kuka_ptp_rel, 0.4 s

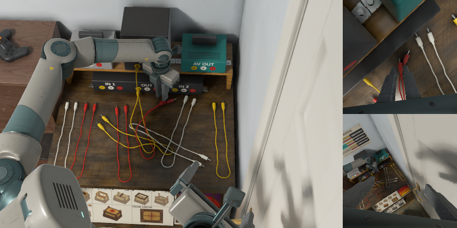R joints 35 137 30 125 -30 64 -126, 304 -222 677, 66 30 -69, 5 -93 -36, 128. L joints 87 36 -107 69 -87 71 -143, 728 333 53, 2 2 -100, 9 -100 -2, 17. Torso joints 790. Base. Camera -41 -419 1527, 41 38 -83, 66 -75 -1

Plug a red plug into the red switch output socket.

L: PTP_REL {A1 -2.02, A2 -0.15, A3 0.20, A4 -0.88, A5 -0.25, A6 -1.62, A7 -0.61}
